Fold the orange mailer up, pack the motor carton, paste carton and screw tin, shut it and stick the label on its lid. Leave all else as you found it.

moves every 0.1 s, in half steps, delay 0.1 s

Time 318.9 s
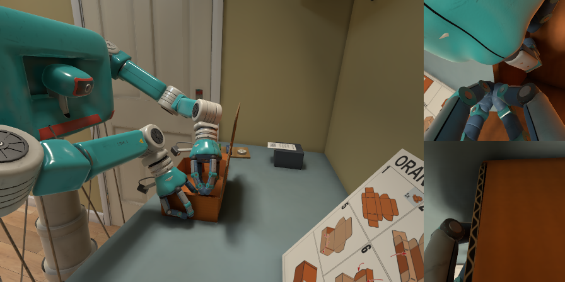C518 R485587368549587489576465555012t500488621i514500619m500514621r489500622e430530309 L497569368502581441448551568000t500506622i506500625m500492624r496500623e461527463

Rt500502499m500496498r506500497 Lt500494498i488500493
Rr505500498 Lm500511494r509500495
Ri501500500 Li488500494r509500496
Rt500502500m500496499 Lt500495498m500511494
Ri501500500 Li489500494
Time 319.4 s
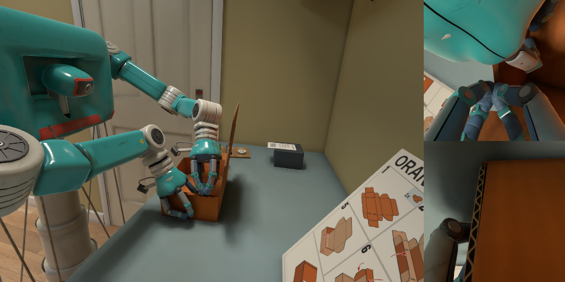C518 R485587368548587489576465555013t500488621i516500620m500515621r488500621e430530309 L497569368502580441448551568000t500506622i506500625m500492624r496500623e461527463

Rt500501500m500497500r504500499 Lr508500496
R497514500m500499499r502500499
R497504500500498497500t500500499m500500499r499500500
R497498500t500498499i502500500m500502499r498500499
R497492500t500497500i503500500m500503500r497500500
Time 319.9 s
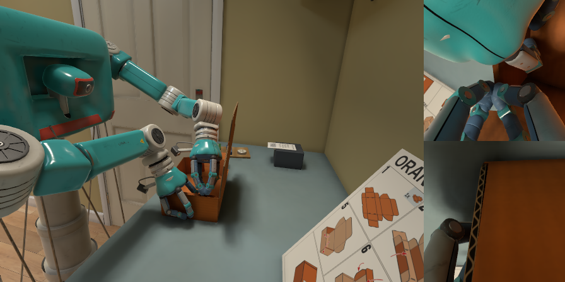C518 R485587367547587489576466555015t500488622i517500620m500516621r488500622e430530308 L497569368502580441448551568000t500506622i506500625m500492624r496500623e461527463

R499488502t500496500i504500500m500504500r496500500 L501542508
R500488500t500491501i507500502m500508501r490500501
R503490500t500491501
R504492498t500493501i504500502m500504501r492500501
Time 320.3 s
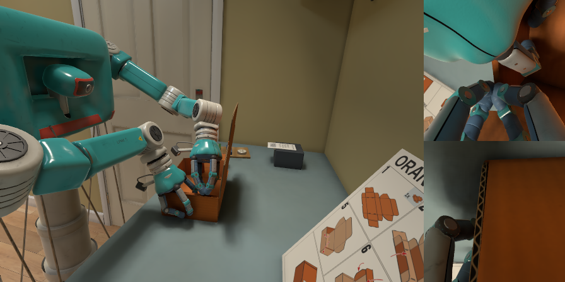C518 R484585368549587489576465555024t500483622i520500621m500520621r483500622e430530308 L497569368502581441448551568000t500506622i506500625m500492624r496500623e461527463

R503494500t500496501m500502501
R503496500i501500501
hold
hold
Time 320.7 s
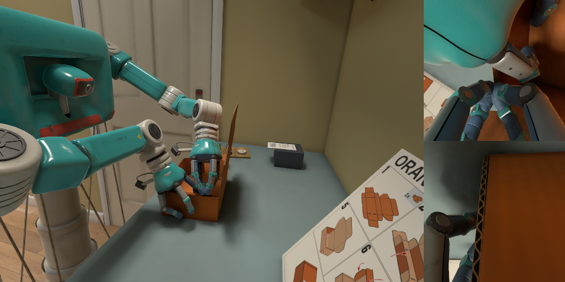C518 R484584368549586489575464555036t500475623i524500623m500525623r476500623e430529307 L497569368502581441448551568000t500506622i506500625m500492624r496500623e461527463

hold
hold
Rr499500500
hold
R504502498
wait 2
L500528503
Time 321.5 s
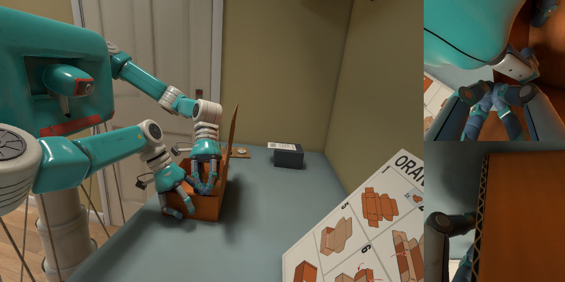C518 R484584368549586489575464555037t500475623i525500623m500525623r475500623e430529307 L497569368502581441448551568000t500506622i506500625m500492624r496500623e461527463

L500514500
R501500498 L498500496m500510495
L498484496
L497472497
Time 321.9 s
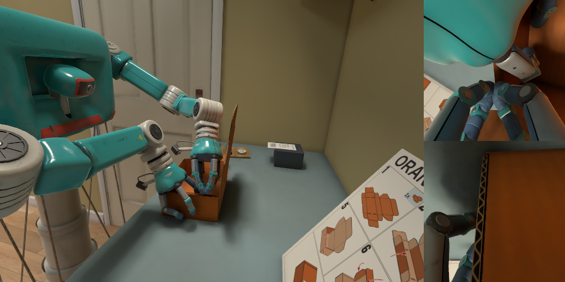C518 R485584368549586489575464555037t500475623i525500623m500525623r475500623e430529307 L498568368501582443447549569002t500507623i506500625m500492624r495500624e462527462

L497466500
L497480503
L500492503
hold
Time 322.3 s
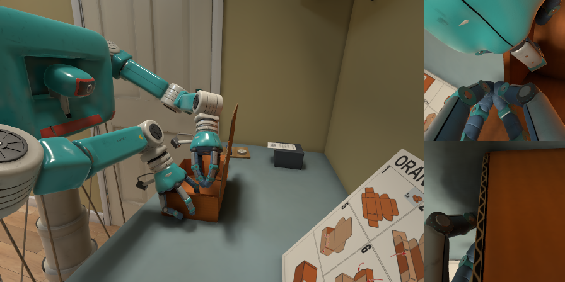C518 R485584368549586489575464555037t500475623i525500623m500525623r475500623e430529307 L498564368501582443447549569002t500508624i506500625m500492625r495500624e463525463

hold
L486482528504500498500i490500495r509500495e508492531
L476468558508500499500t500502499i499500497m500501497r500500498
L475468574510500501500t500516501i517500500m500484500r482500501
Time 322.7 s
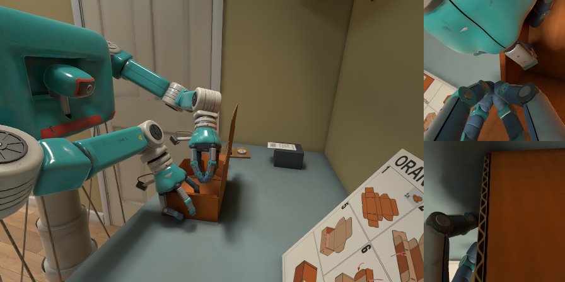C518 R485584367549586489575464555037t500475623i525500623m500525623r475500623e430529307 L496561372502583445447548570002t500508624i506500625m500492625r495500624e464524465

R499492502 L481474576509498502500t500525500i529500499m500473499r473500499
R498464499 L492484583509498502500t500521500i528500500m500474500r471500500
R499434502 L502494589510500501500t500516499i520500499m500482499
R499422507e520464496 L505500595510500501500
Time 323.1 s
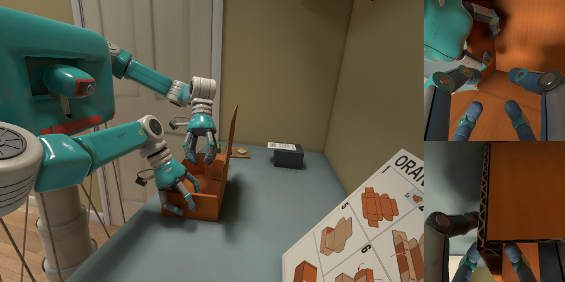C518 R485579367549586489575464555037t500475623i525500623m500525623r475500623e431528307 L494557390502587451446542572047t500530624i530500624m500469624r471500624e464522481

R499428513502500504500 L507502596510500501500
R502446525509496514500 L507502596510500501500
R504468538514492523500 L508502594508500499500
R506482545517490526500 L508502594507500501500
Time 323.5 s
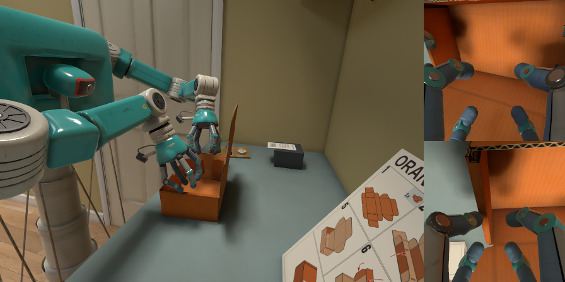C518 R485566372543590494576467555037t500475623i525500623m500525623r475500623e435521307 L496558412502590457445537575059t500536623i536500623m500464623r464500624e462520496

R506490551519490527500 L508504597510500501500
R505508546516492527500 L508506592510498501500
R503532539512494526500 L506512585510498501500
R504558530504496522500 L506528566508500499500
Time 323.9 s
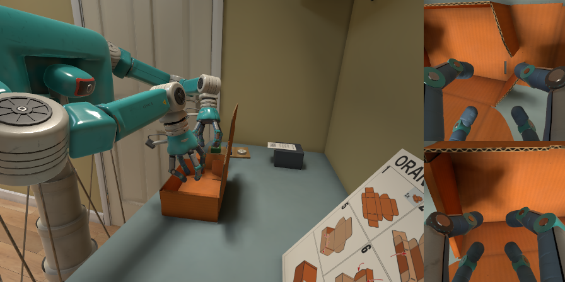C518 R486567382524597508579476557037t500475623i525500623m500525623r475500623e438521314 L498559432502593463444532577059t500536623i537500623m500464623r464500624e456517510

R503576518500500518500 L505542546
R502578513500500516500 L502552528503500500500
R502568510501500511500 L498558517
R500554506499500507500 L499562510503500500500
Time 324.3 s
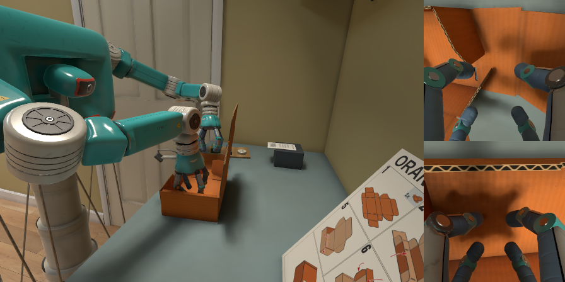C518 R487583386510599510581486557037t500475623i525500623m500525623r475500623e437525323 L499569442502594467445529578059t500536623i537500623m500464623r464500624e452518515

R499538502 L500558506
R500518500 L496534489
L495510472501498498500
R500516500t500497502i499500500m500499500 L496500462
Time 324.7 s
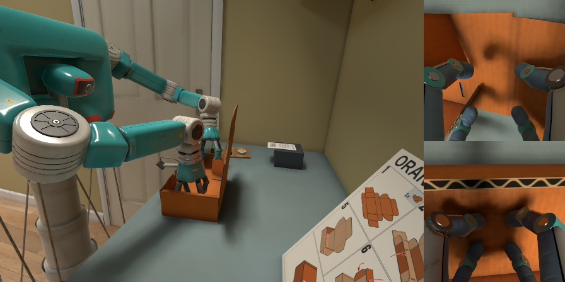C518 R487588387507599509581489557035t500477621i525500623m500525623r475500623e436527327 L499580441503595468445528578059t500536623i537500623m500464623r464500624e450523513

Rt500501500i494500498m500494498r506500498 L495498464
Rt500504499i489500496m500489496r511500496 L495498469
Rt500505499i488500496m500488496r512500496 L498498475
Ri492500497m500492497r508500497 L499498486
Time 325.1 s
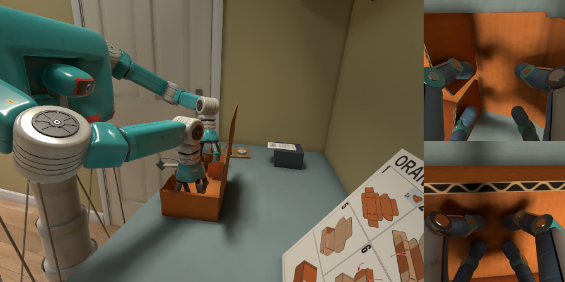C518 R487588387507599508581490557026t500479620i518500621m500519621r481500620e436527328 L497580434503595468444528578059t500536623i536500623m500464623r464500624e452525509

Rt500494504i509500503m500509503r492500503
Rt500490506m500511504 L500498500
Rt500488507r490500504
Rt500488506r493500503
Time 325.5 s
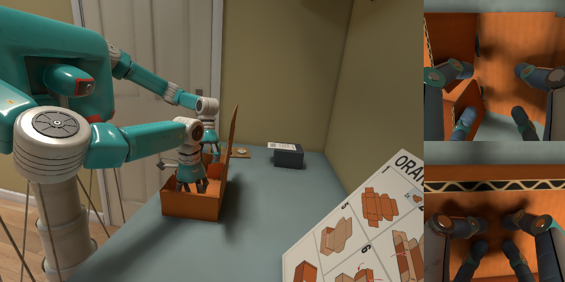C518 R487588387508599509581489557028t500481620i522500622m500522622r480500621e436527328 L497580432503595468444528578059t500536623i536500623m500464623r464500624e453525508

Rt500487505r494500502
R498514499t500486505r494500502
R498514499503502500500t500485505r494500502
Rt500484506r494500502 L503500500
Rr494500502
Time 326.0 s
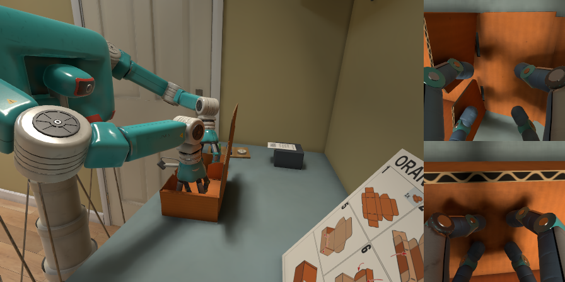C518 R488588387508599509581488557033t500479621i525500623m500525623r476500623e437527328 L497580432503595468444528578059t500536623i536500623m500464623r464500624e453525508

Rt500484505
R495518496500500500500t500483505
Rt500482505
hold
Rt500481505r497500501 L502490510499500502500t500491500i492500500m500508500r509500500
L505472528493502502500t500488500i488500500m500512500r513500500
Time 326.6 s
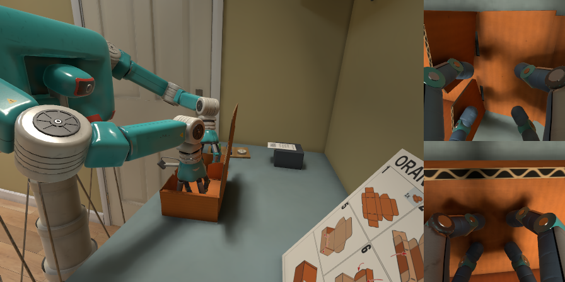C518 R488588387508599509581488557033t500478622i525500623m500525623r474500624e437527328 L498580432503595468444528578059t500536623i536500623m500464623r464500624e453525508

Rt500480504 L508464546490502502500t500487500i488500500m500512500r513500500
Rr498500501 L508466555487500502500t500487500i488500500m500512500r513500499
Rt500480504 L508474558485500503500t500488500i488500500m500512500r513500499
L509480566480502504500t500494500i489500500m500511500r506500500e468482549
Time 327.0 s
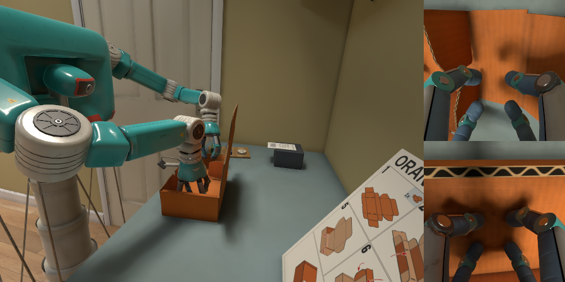C518 R488588387508599509581488557034t500477622i525500623m500525623r473500624e437527328 L499573441501592462444533577033t500522623i525500623m500476623r476500624e450522515

Rr499500500 L511488573476502503500t500495500i495500500m500505500r505500500
L511492576473502503500t500498499r501500499
L509502569475502505500t500493497i493500496m500507496r509500496
L509518560480502504500t500499500i497500500m500502500r503500500
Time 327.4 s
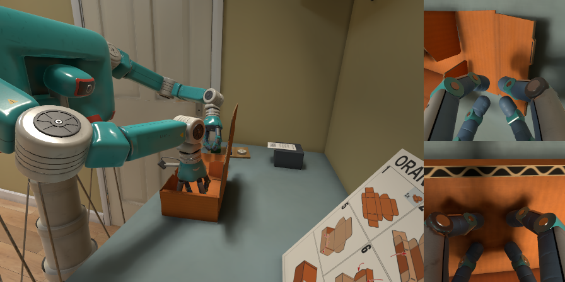C518 R488588387508599509581488557035t500477622i525500623m500525623r473500623e437527328 L501570456498584446445544571017t500514623i516500623m500484623r484500623e442519525

Rt500480505r500500501 L506534545486502504500t500496498i493500497m500507497r506500498
L504546532487500502500t500493497i489500495m500511495r510500495
Rr501500500 L503552518489500501500t500502501i501500501m500499501r499500501
L501554508490500502500
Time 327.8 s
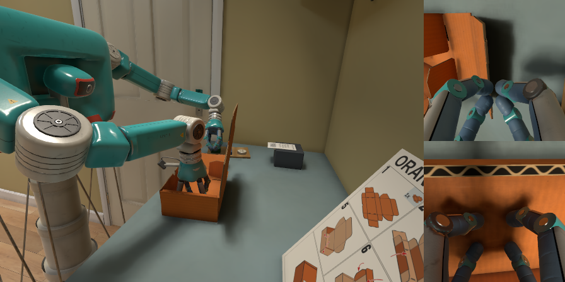C518 R488588387508599509581488557035t500477622i525500623m500525623r473500624e437527328 L503577467496577436444551565005t500509621i509500621m500491621r491500621e438523526

L499544489490502502500r495500503
Rr501500500 L495526469492502501500
L495510466494500500500
Rr501500500 L496502480
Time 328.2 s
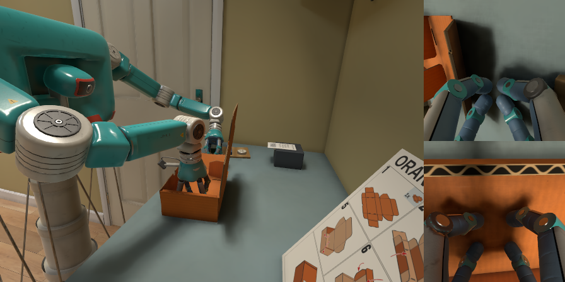C518 R488588387508599509581488557035t500477622i525500623m500525623r474500623e437527328 L502587465494572430444555562012t500513623i513500623m500487623r487500623e438530521

Rr501500500
L498500499
L500500500
L499496492496500502500t500511500i509500500m500491500r491500500
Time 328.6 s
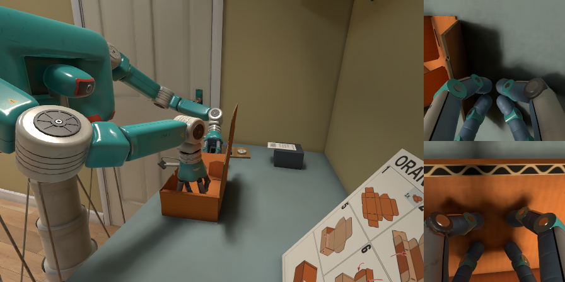C518 R488588387508599509581488557035t500477622i525500623m500525623r475500623e437527328 L502587462494571430444556561011t500512623i513500623m500487623r487500623e438531521

L497490476490500502500t500523500i517500500m500483500r483500500
L495482464489502501500t500525499m500481500
L493474462489502501500t500522500i512500500m500482500r488500500
L493468465t500516500m500487500
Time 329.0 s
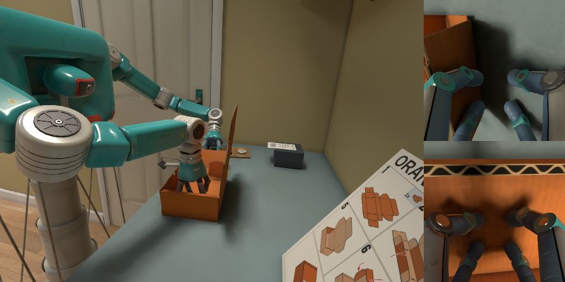C518 R488588387508599509581488557035t500477622i525500623m500525623r475500623e437527328 L501584457493566425444559558044t500531622i527500623m500473623r473500623e438532520

L495462466497500500500t500502501m500490500
L496460468t500493501m500494500
L496462468503500500500t500490501e508482507
L495466466m500497501
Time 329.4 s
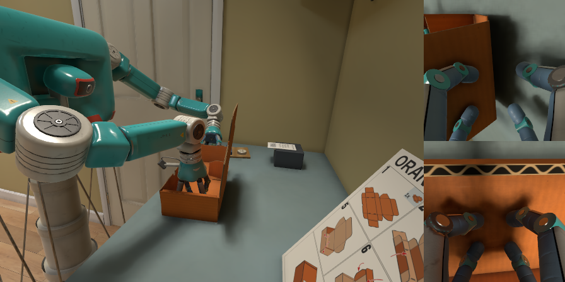C518 R488588387508599509581488557035t500477622i525500623m500525623r475500623e437527328 L500577450493565424443560557057t500536623i531500623m500466622r469500623e438531520

L495468466503500500500m500498501
L493474462504500498500m500499501
L493478462506500500500m500500501
L493482459m500501501
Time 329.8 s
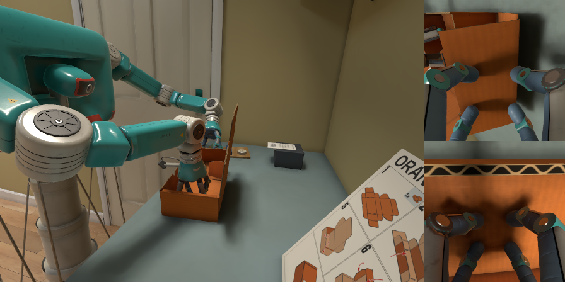C518 R488588387508599509581488557035t500477622i525500623m500525623r475500623e437527328 L498571442493567426444558558052t500531623i530500623m500465623r469500623e440528520

L493484457m500503501
L493490465m500504500
L497494485i502500501
Lt500497499i497500499m500504498r504500499
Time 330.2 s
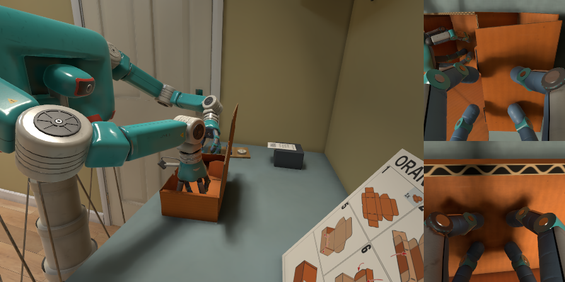C518 R488588387508599509581488557035t500477622i525500623m500525623r475500623e437527328 L497568435493568427443558559050t500531623i530500623m500468623r469500623e443528518

Lt500499500i500500501m500501500r500500501
Lr500500501
Li501500501r499500501
L502502510t500493501i492500500m500507500r508500500
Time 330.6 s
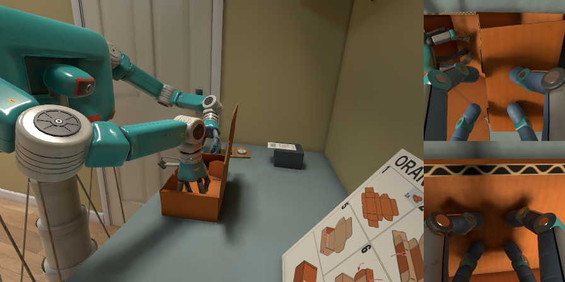C518 R488588387508599509581488557035t500477622i525500623m500525623r475500623e437527328 L497568435493568427444558559047t500530623i530500624m500469623r470500624e443528518

L505508534t500489501i487500500m500512500r513500500
L508518552t500488500i487500499m500512500r513500499
L511526560t500488500i488500500m500512500r512500500
R494498498503500497500 L510532562t500494499i499500499m500506499r507500499
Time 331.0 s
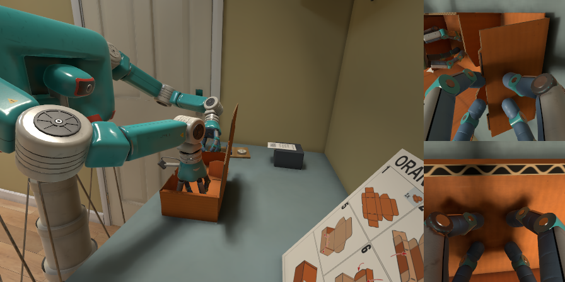C518 R488588387508599509581488557035t500477622i525500623m500525623r475500623e437527328 L498571443493568427443558559027t500520623i520500624m500479624r480500624e441528520

R496464505508500491500 L509536563t500495500m500506500r505500500
R500436516512500486500t500485503 L508538558t500495498i491500496m500508497r508500496
R506420529512500486500t500507499e513474488 L508534546501500498500t500493497i486500495m500511495r511500495
R515428547515498486500t500515497 L504534532t500493496i485500494m500511494r511500494
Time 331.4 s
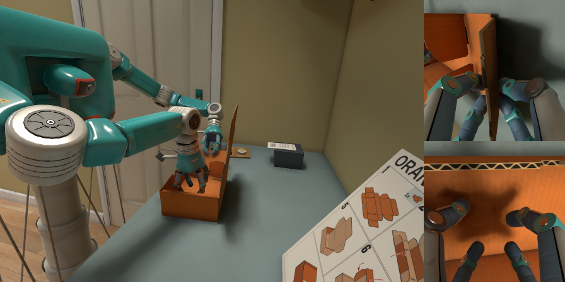C518 R488579390515598515580479557054t500458627i525500623m500525623r475500623e437526324 L501579456493568427443558559012t500512622i515500622m500487623r488500622e438529521

R523448565520496483500t500515497 L501530514t500494497i489500495m500509495r509500495
R527464576521494481500t500509497 L499522502i490500495r510500494
R529470583520494483500 L497516492t500494497i488500495m500508496r511500494
R529472583519496484500 L495514485i488500494m500509495
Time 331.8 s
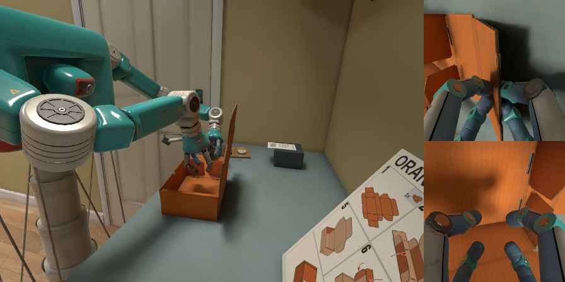C518 R494568405526592529574462555038t500474624i525500623m500525623r475500623e439523329 L502585459493568427444558559005t500510621i510500621m500491620r490500621e438531520

R528474580519496484500 L495512485t500495497i490500495m500507496r511500494
R523488568517496486500 L495508488t500496498i492500497m500505498r509500495
R516510548511498491500 Lt500496498i493500498m500504498r508500496
R510518528 Lt500497498i494500498m500503499r507500496
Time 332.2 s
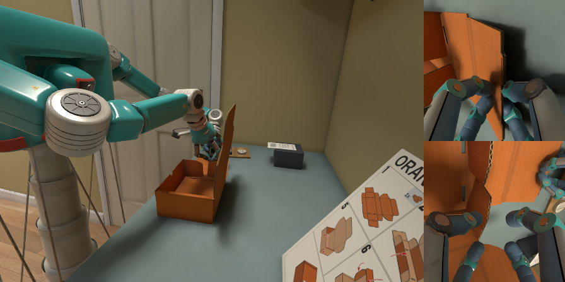C518 R500565421534585541568448552037t500475623i525500623m500525623r475500623e440521340 L501586458493568427443558559006t500511622i510500620m500491620r488500622e438532519

hold
R499500502 Lt500497498i496500499m500502499r506500497
hold
Lt500496498i494500498m500503499r507500496
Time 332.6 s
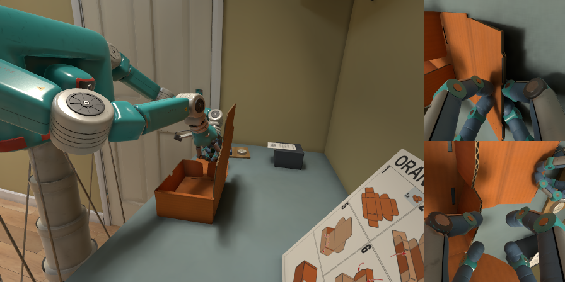C518 R501567424534584542568447551037t500475623i525500623m500525623r475500623e439522344 L501586457493568427443558559007t500512622i510500620m500491620r488500623e438532519

Lr508500496
hold
R497496500
R497494500
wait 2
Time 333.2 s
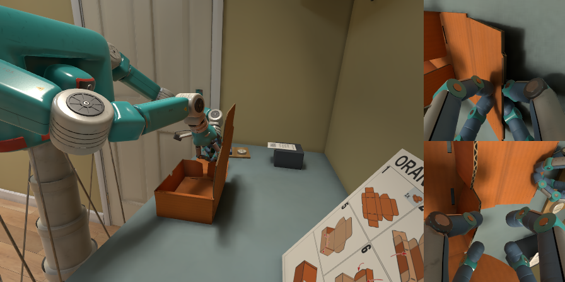C518 R501567424534584542568447551037t500475623i525500623m500525623r475500623e439522344 L501586457493568427443558559007t500512622i510500620m500491620r488500623e438532519

hold
R494512495500502500500 L497498495501504498500r507500496
R491526489500506500500 L497496497501506498500t500500499i499500500m500499500r503500498
R492530491 L499494502t500505501i506500502m500492502r496500500
R495530496 L499492507502502501500t500508501i509500503m500489503r492500501
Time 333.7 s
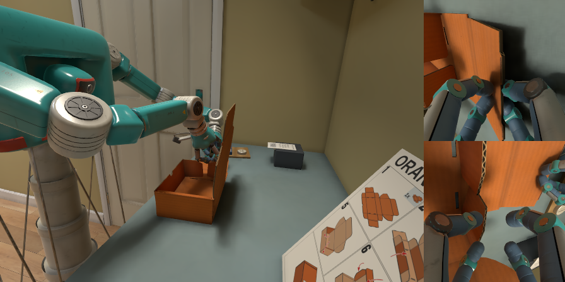C518 R500570423535584541569447550037t500475623i525500623m500525623r475500623e438524343 L501586457492568427445558560007t500512622i510500621m500491620r488500622e438532519

R496528502 L500488518t500508502i510500503r492500501
R497526503 L503484527t500505501i508500502e502484513
R498516499 L505484528t500502500i503500500
L505486525r499500500
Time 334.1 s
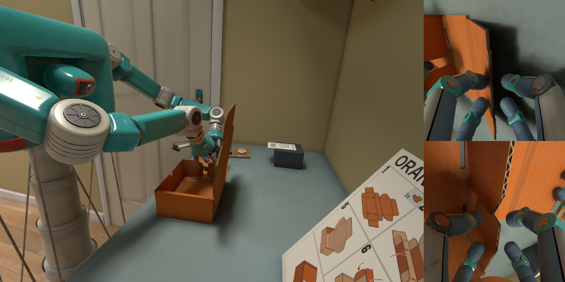C518 R500577422535584541569447549037t500475623i525500623m500525623r475500623e436527344 L502584461491568427445557561025t500520624i520500623m500481623r481500623e439530520

L503492521
L503496515i499500500
L501498508
hold
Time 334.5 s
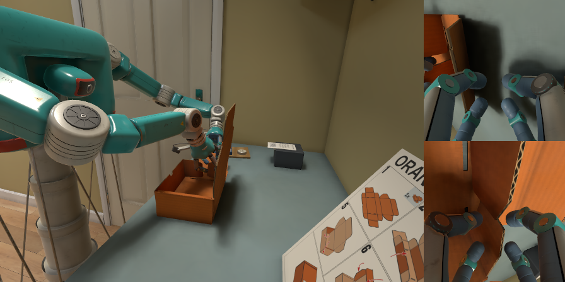C518 R500577422535584541569447549037t500475623i525500623m500525623r475500623e436527344 L503583465491568427445557561026t500520623i520500623m500481623r480500623e439529521

hold
hold
hold
L497496500
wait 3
R498498499t500504500i495500500m500495500r506500500 L496506499t500495500i495500500m500505500r505500500
R497498495 L494512498
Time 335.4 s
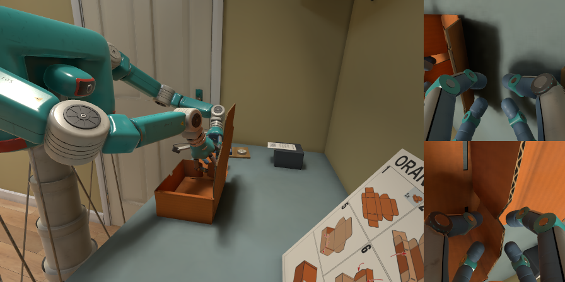C518 R500577422535584541569447549037t500475623i525500623m500525623r475500623e436527344 L503583466491568427445558561026t500520623i520500623m500481623r480500623e439528521

R498498490t500504500i495500500m500495500 L495514490t500495500i495500500m500505500r506500500
R496496489t500504500i495500500m500495500r506500500 L494512482t500498499i496500498m500503498r504500498
R497496492t500504500i500500499m500495500r506500500 L492510472t500493497i489500495m500511495r511500495
R497498495t500504500i501500500m500495500r506500500 L492506464t500497499i496500498m500504498r505500498
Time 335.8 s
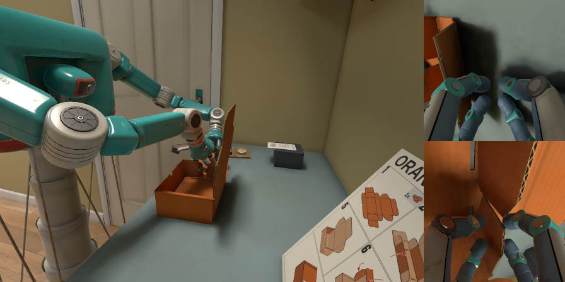C518 R499577420536584541569447549026t500480623i520500623m500519623r482500624e436528342 L502586463491568427445557561015t500515623i514500623m500486622r486500623e439530520

Rt500504500m500494500r506500499 L490502460t500493497i490500495m500510495r511500495
Rt500504500m500494499r506500499 L490498457t500490494i485500491m500515491r515500491
Rt500504500m500494499r506500499 L490498460t500503502i505500503m500495503r495500503
Rt500504500m500494499r505500500 L492496461t500502502i503500502m500498502r498500502
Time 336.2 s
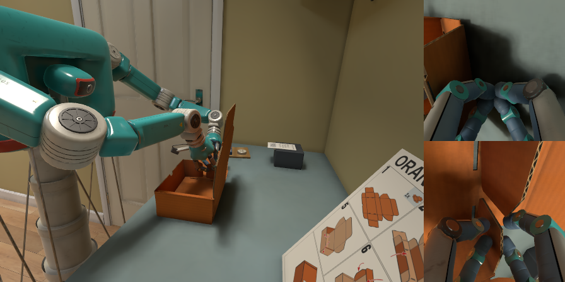C518 R499577420535584541569447549015t500485623i521500623m500514623r488500623e436528341 L500587454491568427445557561002t500508620i506500619m500493619r494500619e439532518

R496500502t500504500m500499500r499500500 L492490467498500499500
R494500500t500504500 L492482472497500500500t500502501i504500502m500496502r496500502
R494502500t500505500m500500499r499500499 L494474476494500500500m500495503
R496502502t500505500 L496470480494502500500m500494503
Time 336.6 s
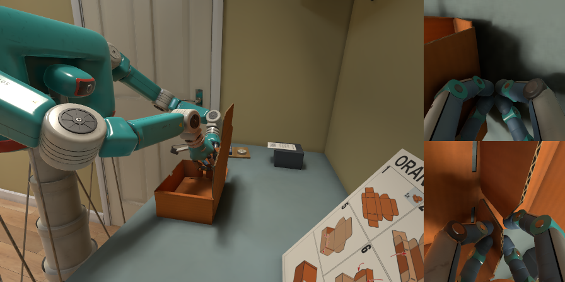C518 R499578420536584541569447549011t500490623i521500623m500513624r488500623e436528341 L498585447491567426445558560008t500512622i511500622m500490622r490500622e439534517

Rt500505500 L496470480m500495503
R497498500t500505500 L494470479496500502500m500496501e505490504
Rt500501499i497500499m500496498r503500499 L493472475494500500500m500496501r499500500
Rt500506495i488500495m500486493r512500494 L494472471494500500500m500495501
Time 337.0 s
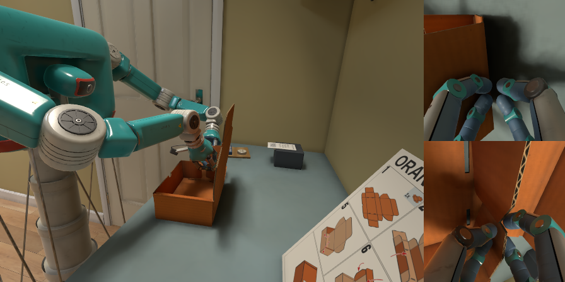C518 R498578420536584540569447549006t500495623i521500623m500514624r488500623e436528341 L497579443490564424445560558011t500513623i513500623m500488623r487500623e440532517

Rt500511491i479500489m500478487r520500487 L494476471494500500500
Rt500514490i478500487m500475484r524500484 L494480471494502500500
Rt500513491i480500489m500477485 L494488479m500494502
Rr522500486 Li503500502m500494503
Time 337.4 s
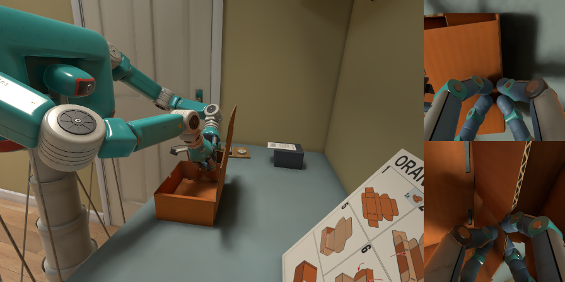C518 R498578419536585540569448549003t500496621i517500622m500512623r490500622e436528340 L497575437489562422445562556012t500513623i512500622m500487622r487500623e440532517

hold
Rt500512492m500477485
Rt500515490i477500486m500473481r525500483 Li503500501
R498500506504494498500t500520484i469500478m500466472r531500474
R496506505504490498500t500521483i468500477m500465471r532500473
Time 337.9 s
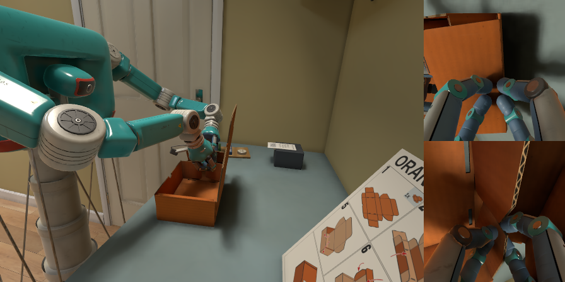C518 R498578419535585540569448549003t500496621i517500622m500512623r490500622e436528341 L496574437489562422445562556013t500513623i512500623m500487623r487500623e440532517

R493510505501490498500 Lt500500501i503500502
R492514503501492498500m499465470 L498500496500498500500
R489516501501490498500t500520484 L493500496500494500500
R489518498498490499500 L487498491500492500500i503500501
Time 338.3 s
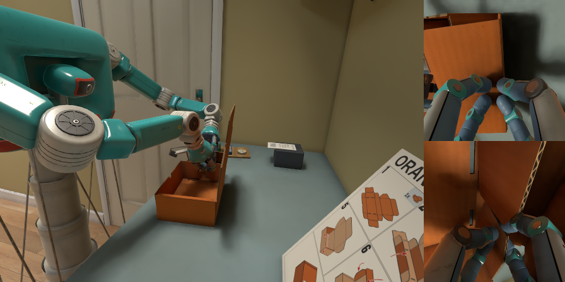C518 R498579419535584542566446553002t500497620i517500621m500512623r491500621e435529339 L496574437490562422445562556014t500513623i513500623m500486624r487500623e440532517

R490516496498492499500 L486500488m500498501
R491516495498494499500 L490500484499498502500t500502501
R495514496t500521483i468500476 L491502479t500504501m500501500
L491504479m500502499
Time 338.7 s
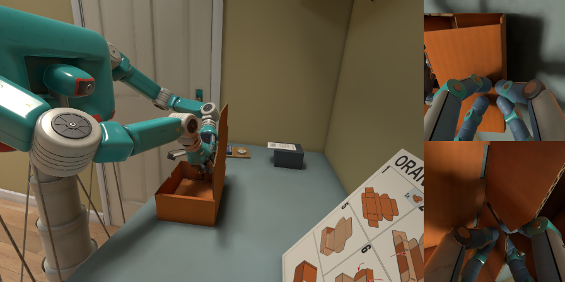C518 R497580417535584542562446557002t500497620i516500621m500512623r492500620e435530337 L495573436493561421442562553014t500510622i513500623m500482625r487500623e439532518

L493508481t500505502m500503499
L492510482t500506502m500504499
L493512483t500506503m500505499
Lt500507503
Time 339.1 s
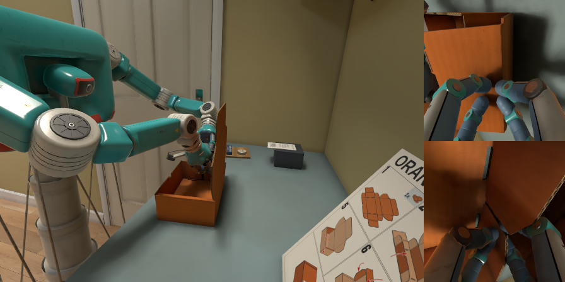C518 R497580417535584542562446557002t500497620i516500621m500512623r493500620e435530337 L495572434494561421442563553015t500511622i514500623m500482625r487500623e439532518

Lm500506498
Lt500507504m500507498r499500501
L494512489t500508504
L496506499m500503499
L498498509t500509504m500499500
